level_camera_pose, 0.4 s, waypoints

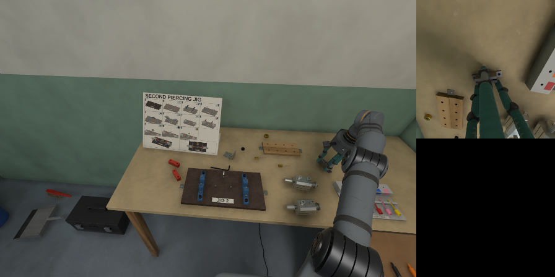R 581 687 597, -5 99 16, 73 15 -67, 47. Base. Camera 714, 0 66 75, 100 0 0
R645672399495599516573515433047 B500500500

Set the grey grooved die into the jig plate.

R645672399495599516573515433007
